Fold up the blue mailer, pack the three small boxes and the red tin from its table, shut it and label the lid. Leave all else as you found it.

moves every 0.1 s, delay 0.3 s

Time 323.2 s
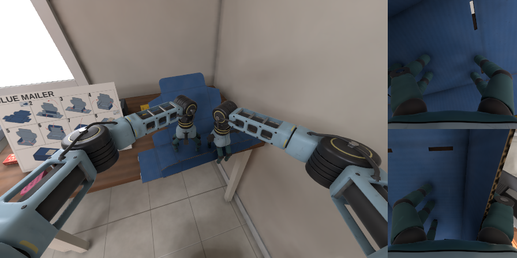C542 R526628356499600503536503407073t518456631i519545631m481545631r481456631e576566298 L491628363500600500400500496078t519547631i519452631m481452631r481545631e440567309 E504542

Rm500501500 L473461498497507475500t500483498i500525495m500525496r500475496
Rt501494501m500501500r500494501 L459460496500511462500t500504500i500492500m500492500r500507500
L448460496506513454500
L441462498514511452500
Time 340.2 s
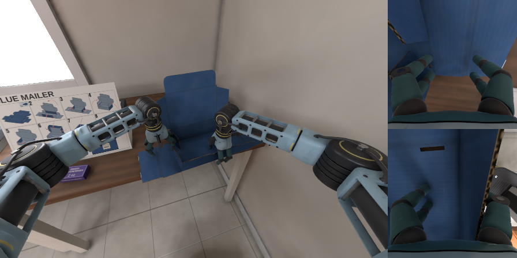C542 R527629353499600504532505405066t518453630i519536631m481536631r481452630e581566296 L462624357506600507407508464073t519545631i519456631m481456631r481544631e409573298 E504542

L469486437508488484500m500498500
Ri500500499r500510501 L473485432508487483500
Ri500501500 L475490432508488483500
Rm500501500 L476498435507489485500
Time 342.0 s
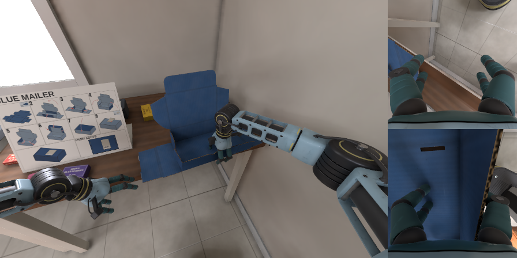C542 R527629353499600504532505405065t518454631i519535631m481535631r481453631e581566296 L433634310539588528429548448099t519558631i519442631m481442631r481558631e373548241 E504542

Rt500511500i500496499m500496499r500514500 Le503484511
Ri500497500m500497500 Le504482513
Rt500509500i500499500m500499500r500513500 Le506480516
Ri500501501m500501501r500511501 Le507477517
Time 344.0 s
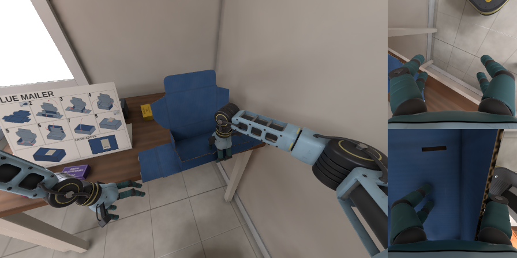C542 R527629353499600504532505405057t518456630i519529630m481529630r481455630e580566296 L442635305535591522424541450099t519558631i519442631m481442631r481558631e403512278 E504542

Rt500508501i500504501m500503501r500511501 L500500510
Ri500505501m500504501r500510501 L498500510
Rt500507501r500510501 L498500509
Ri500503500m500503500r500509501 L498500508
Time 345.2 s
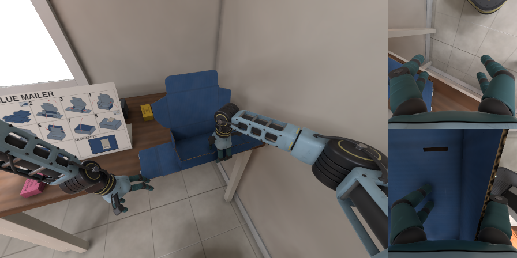C542 R527629353499600504531504405056t518457630i519529630m481530630r481455630e580566296 L446636311533592520422538450099t519558631i519442631m481443631r481558631e405515283 E504542

Ri500505501m500504501r500509501 L500504494501500499500
Rt500506501 L499510488501501498500
R503512496i500503500m500503500r500508501 L497522486502501497500m500497500
L494530488502500497500m500500501
L495527493502499498500
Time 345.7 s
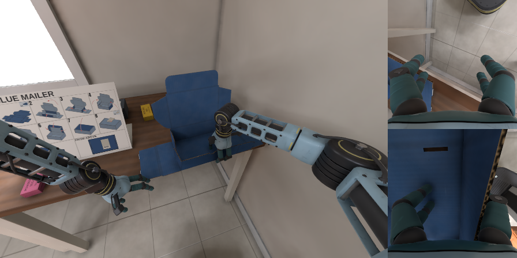C542 R527629353499600504531504405058t518457630i519531631m481531631r481456630e580566296 L446636311533592520422539450099t519558631i519442631m481442631r481558631e405515283 E504542

Rt500509500i500497499m500497499r500512500 Lm500502500
Rt500511500i500494499m500494499r500515500
hold
Rt500509500i500498500m500497500r500512500
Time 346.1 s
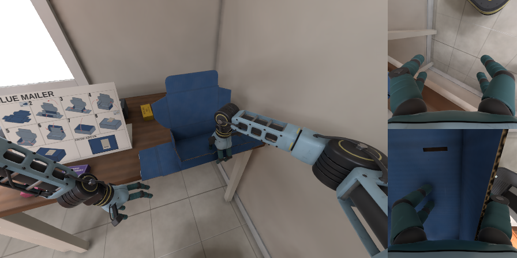C542 R527629353499600504531504405062t518456630i519534631m481534631r481456630e581566296 L445644307536591522423542452099t519558631i519442631m481441631r481558631e397524283 E504542

Rt500507500i500501500m500501500r500510500
Rt500507501i500503501m500503501r500509501
Rt500506501i500504501r500508501
Rm500503500 L501499500
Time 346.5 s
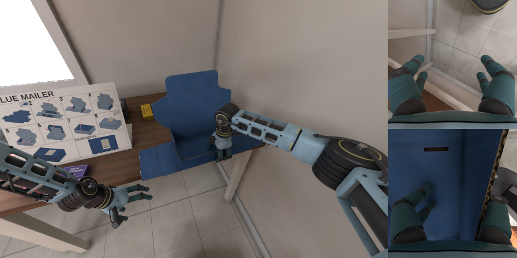C542 R527629353499600504531505405056t518458630i519529630m481530630r481457630e580566296 L444646307536590523424543452099t519558631i519442631m481442631r481558631e396526283 E504542

Rt500506501i500503500r500508501
Rm500502500
hold
Rt500508501i500498500m500498500r500511501
Rt500510500i500496499m500496499r500513500
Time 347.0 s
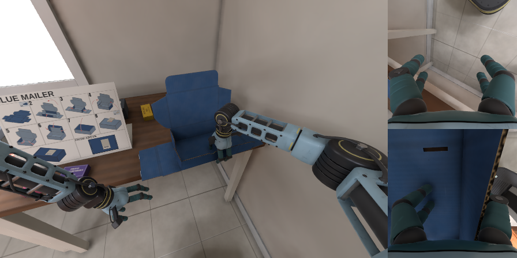C542 R527629353499600504531504405060t518457630i519533631m481533631r481456630e580566296 L444645307536590523424543452099t519558631i519442631m481442631r481558631e396526283 E504542

Ri500495499m500495499r500514500 L502500500
Rr500513500
Rt500508500i500500501m500500501r500511500 Le492505494
Rt500507501i500502501m500502501r500509501 Le486507490
Rt500506501i500503501m500503501r500508501 Le484510488
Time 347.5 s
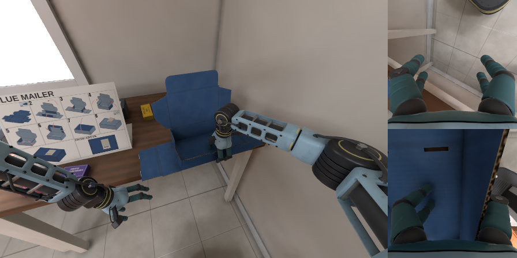C542 R527629353499600504531505405057t518458630i519531630m481531630r481457630e580566296 L444645307536590523424543452099t519558631i519442631m481442631r481558631e396526283 E504542

Ri500503500 Le485510488
Rt500506501m500502500r500508501 L501500501e485511488
Ri500502500m500502500 Le482511485
Rm500501500 Le481515483
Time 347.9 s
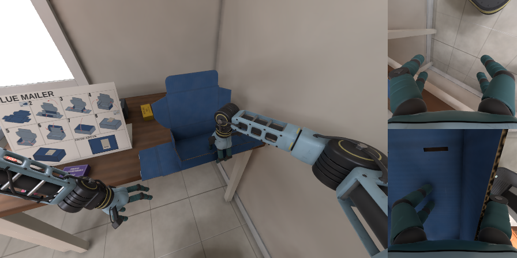C542 R527629353499600504531504405059t518457630i519532631m481532631r481456630e580566296 L444645307536590523424543451099t519558631i519442631m481442631r481558631e393527281 E504542

Rt500508501i500498500m500498500r500511501 Le478518479
Rt500509500i500496499m500496499r500512500 Le475525473
Rr500513500 Le472533466
Rr500512500 Le470546456
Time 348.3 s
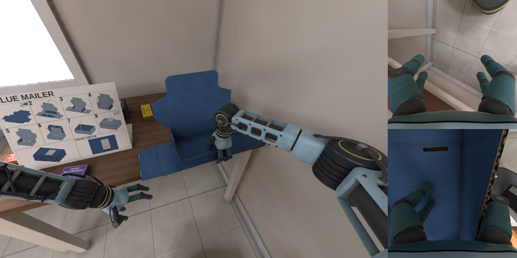C542 R527629353499600504531504405061t518457630i519534631m481534631r481456630e580566296 L444645307536590523424543451099t519558631i519442631m481442631r481558631e388531277 E504542

Ri500501500m500500501r500510500 Le471557448
Rt500506501m500502501r500509501 L502500499e479558449
Ri500503501r500508501 Le489544462
Rt500506501m500502500 L501500500500500500500e496525478
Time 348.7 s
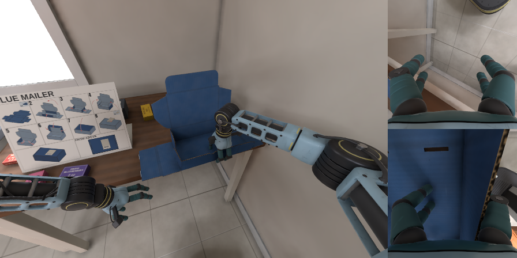C542 R527629353499600504531505405057t518458630i519531630m481531630r481457630e581566296 L444645307536590523424543451099t519558631i519442631m481442631r481558631e379541266 E504542

Rm500502500r500508501 Le499510490
Ri500502500
Ri500499500m500499500r500510501
Rt500508501i500498500m500498500r500511501 L501500500
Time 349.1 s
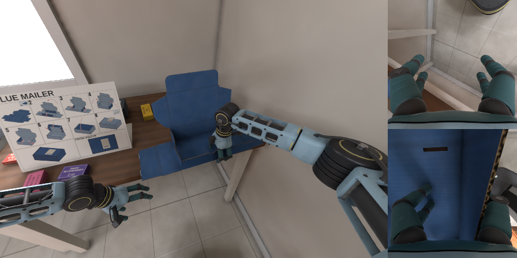C542 R527628353499600504531504405061t518457630i519533631m481533631r481456630e581566296 L445645307536590522424543451099t519558631i519442631m481442631r481558631e374556254 E504542

Rt500509500i500496499m500496499r500513500
Le501495504
R503513496i500499500m500498500r500512501e492502501 L501501500e502486512
Rt500507500i500501500m500501500r500510500e491499501 Le504476520
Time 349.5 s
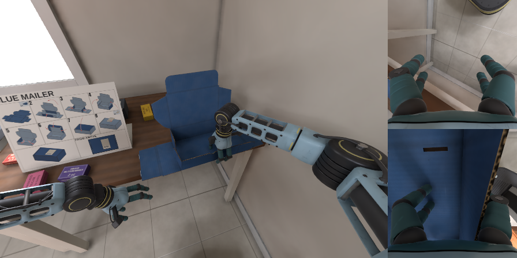C542 R527629353499600504531504405060t518457630i519533631m481533631r481456630e581566296 L444645307536590523424543451099t519558631i519442631m481442631r481558631e374557253 E504542

Rt500506501i500502501r500509501e491496500 Le506471526
Ri500503501m500502501r500508501e489493500 Le508470528
Rm500502500e489492500 Le508473526
Rt500506501i500502500r500508501e488492500 Le509475526
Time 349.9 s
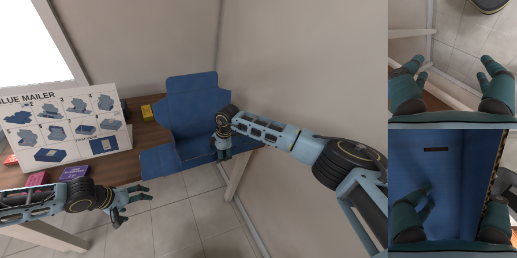C542 R527631353499600504531504405058t518457630i519531631m481531630r481457630e580567296 L444647307536590523424543451099t519558631i519442631m481442631r481558631e374556255 E504542

R503512496m500501500e489494500 L501499501e511475527
Ri500500499r500509500e489496500 Le512476526
Rt500508500i500497499m500498500r500511500
Rt500510500i500495499m500495499r500514500
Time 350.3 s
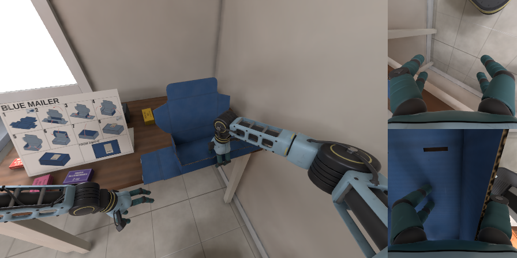C542 R527637353499600504531504405061t518457630i519534631m481533631r481456630e579569296 L444653307536590523424543451099t519558631i519442631m481442631r481558631e377552264 E504542

Rm500495500
Rt500508501i500499500m500498500r500511501
Rt500507501i500501501m500501501r500509501
Rt500506501i500503501m500503501r500508501
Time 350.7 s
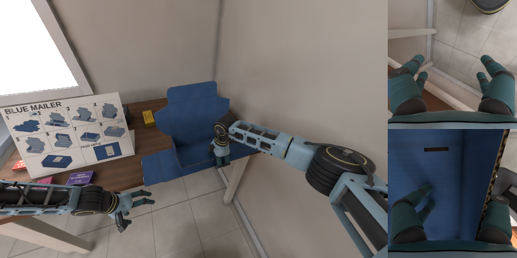C542 R527641353499600504531504405057t518458630i519531630m481531630r481457630e578571296 L444657307536590523424543451099t519558631i519442631m481442631r481558631e380551271 E504542

hold
Rt500506501i500502500m500502500r500508501
Ri500502500m500502500 L497500501500499501500
Rt500506501r500507501 L488499502502498503500
L475498503503496505500e488505472
Rt500507501i500499500m500499500r500510501 L467497502504494507500e483514456
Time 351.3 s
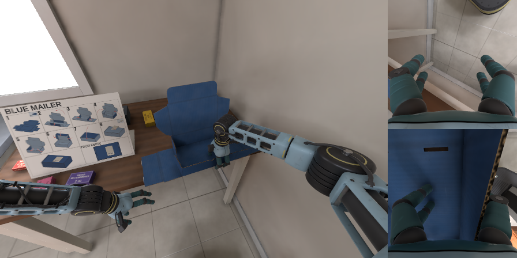C542 R527641353499600504531504405059t518457630i519533631m481533631r481457630e578571296 L444657307536590523424543451099t519558631i519442631m481442631r481558631e380550271 E504542

Rt500508500i500497499m500497499r500511500 L468499498503493507500e481525443
Rt500509500i500496499m500496499r500512500 L479502492501494505500e488538436
L497504487499497501500e494550437
Rt500507500i500500501m500499500r500510500 L518504485498501497500e503557445
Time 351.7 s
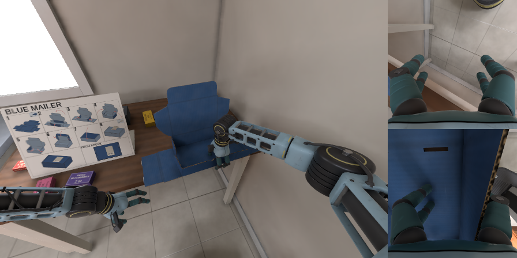C542 R527641353499600504531504405061t518457630i519534631m481534631r481456630e578571296 L439657308533591525424541450099t519558631i519442631m481442631r481558631e377552264 E504542

Rt500506501i500502501m500501501r500508501 L534502486498505493500e510557456
Rm500502501 L539500490498507492500e513549471
Rt500505501i500502500m500502500r500507501 L532499494499506493500e512535483
Ri500502500m500502500 L520499498
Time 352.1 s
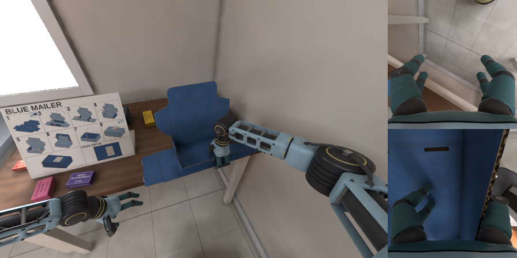C542 R527641353499600504531505405057t518458630i519531630m481531630r481457630e579571296 L433658305527592528425539446099t519558631i519442631m481442631r481558631e374565244 E504542

hold
Rt500507501i500499500m500499500r500509501
Rt500508501i500497500m500497500r500511501
Rt500509500m500496499r500512500
